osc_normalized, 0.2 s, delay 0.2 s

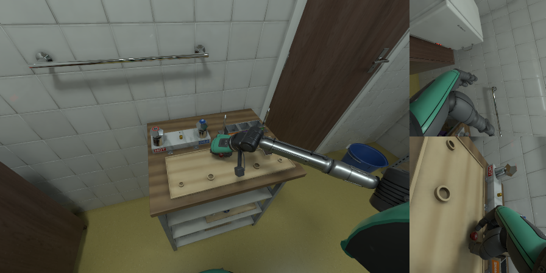R 526 -224 26, 34 -27 -90, 55 84 -5, 15, tips 15 26 124, 15 68 126, 7 44 74, -10 40 66, -22 39 60. L 246 471 441, 85 -50 17, -53 -75 41, 96, tips 15 12 123, 21 -106 124, 4 -106 125, -13 -107 122, -28 -104 102. Base. Head -16 38. Camera 125 -24 549, 69 -22 -69, -27 -96 3

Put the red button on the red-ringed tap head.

[0.000, 0.000, 0.000, 0.000, 0.000, 0.000, 0.93, 0.000, 0.012, 0.000, 0.007, -0.025, 0.000, 0.000, 0.000, 0.000, 0.000, 0.000, 0.000, 0.000, 0.000, 0.000, 0.000, 0.000, 0.000, 0.000, 0.000, 0.000, -1.00, 0.000, 0.000, 0.000, 0.000, 0.000, 0.000, 0.000, 0.000, 0.000, 0.000, 0.000, 0.000, 0.000, 0.000, 0.000, 0.000, 0.000, 0.000, 0.000, 0.000]
